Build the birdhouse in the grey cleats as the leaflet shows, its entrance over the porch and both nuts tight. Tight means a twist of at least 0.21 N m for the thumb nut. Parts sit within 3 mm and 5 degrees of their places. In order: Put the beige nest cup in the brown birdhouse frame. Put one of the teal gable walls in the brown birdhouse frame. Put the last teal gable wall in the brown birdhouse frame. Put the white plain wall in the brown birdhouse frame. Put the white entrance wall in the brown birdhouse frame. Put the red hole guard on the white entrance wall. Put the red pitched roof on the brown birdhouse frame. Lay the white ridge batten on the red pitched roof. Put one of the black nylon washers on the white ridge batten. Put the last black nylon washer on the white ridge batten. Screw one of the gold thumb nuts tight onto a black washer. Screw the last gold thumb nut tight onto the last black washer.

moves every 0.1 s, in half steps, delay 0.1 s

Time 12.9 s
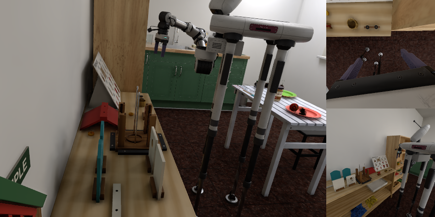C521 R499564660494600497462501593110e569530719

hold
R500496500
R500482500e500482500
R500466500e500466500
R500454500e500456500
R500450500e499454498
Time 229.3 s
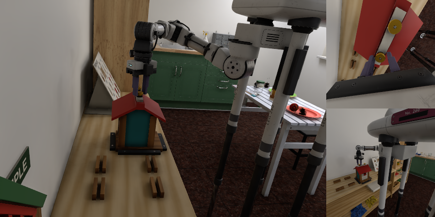C521 R484577482501600500562499578036e514521568

R500500500499382503500
R500500500499382503500
R500500500501382502500e491536501
R500500500501382502500
R500500500500382500500
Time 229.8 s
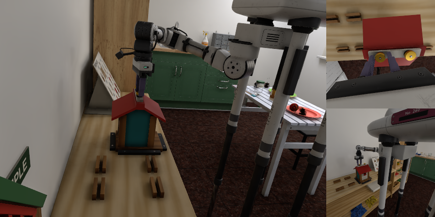C521 R484577483500600500457500590036e512529568

R500500500500382500500
R500500500501382502500e502490499
R500500500501382502500
R500500500500384500500
R500500500498382501500e499512503
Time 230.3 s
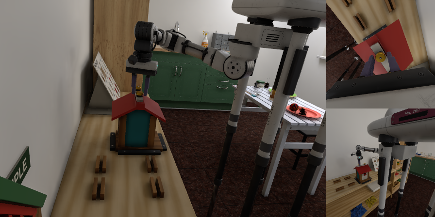C521 R484577483500600501400500501036e511532568

R498500501498382501500e504488502
R500500500501382502500
R500500500501382502500
R500500500500382500500e500500500
R500500500500382500500e504484502
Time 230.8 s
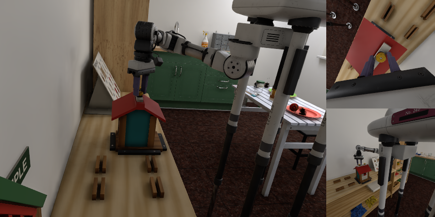C521 R484577482500600500455500411036e511534568

R500500500501382502500
R500500500501382502500
R500500500500386500500
R500500500500402500500
R500500500500424500500
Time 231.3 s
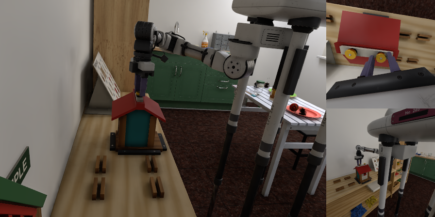C521 R484577483501600500559500419036e511535568

R500500500501458502500
R500500500500486500500
R500500500500498500500
hold
R500500500500500500464
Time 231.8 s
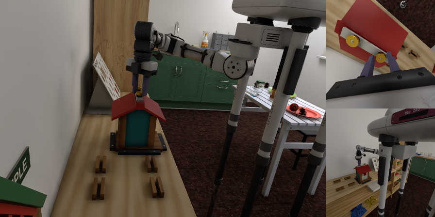C521 R484577482500600500584500446036e510537567

hold
hold
hold
hold
hold
R500500500500510500500
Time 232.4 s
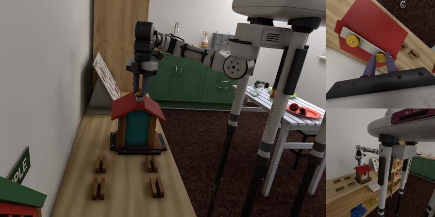C521 R484577482501600500584499446026e510537567

R500502500500550500500
R500502500500594500500
R500502500500614500500
R498502501499616498500
R498502501499618498500
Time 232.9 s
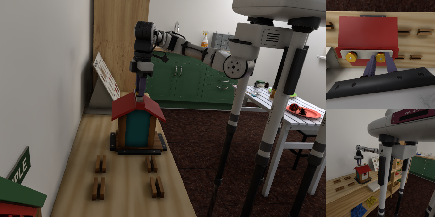C521 R484577482500600500529500404026e511534568

R498502501499618498500
R498502501499618498500
R499502503499618498500
R499502503501618497500
R499502503502618499500
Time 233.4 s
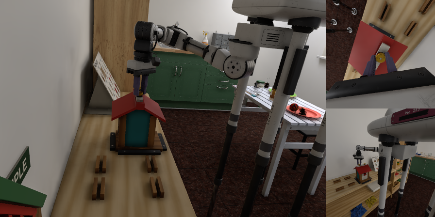C521 R484577482500600500427500431026e513526568

R501502502502618499500
R501502502502618499500
R502502503501618497500
R502504503501618497500
R502502503501618497500e503490498
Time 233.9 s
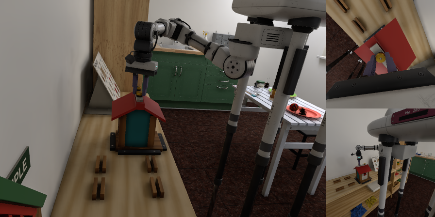C521 R484577482500600499406500535026e515517568

R502502503501618497500e500502500
R502502503501618497500e500502500
R504502502501618497500e498504501
R503502501501618497500
R503502501501618497500e498504501
